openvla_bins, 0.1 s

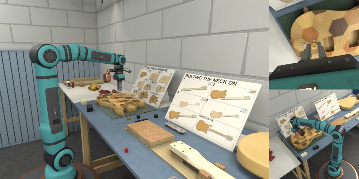R -118 -6 1402, 0 97 23, 47 20 -86, 24. Camera 405, 0 -98 -22

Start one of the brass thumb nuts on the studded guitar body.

128 129 129 126 128 127 0
